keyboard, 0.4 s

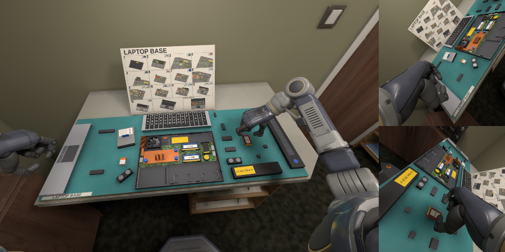R 238 521 397, -1 100 0, -100 -1 -7, 20, tips 17 22 106, 17 71 107, 6 43 74, -10 40 65, -21 39 59. L -383 387 204, 0 100 0, -34 0 -94, 7, tips 18 -31 106, 18 -63 108, 6 -44 74, -10 -40 66, -21 -39 60. Base. Camera 1429, 0 76 65, 100 0 0

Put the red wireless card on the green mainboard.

R> d4 f17 w2
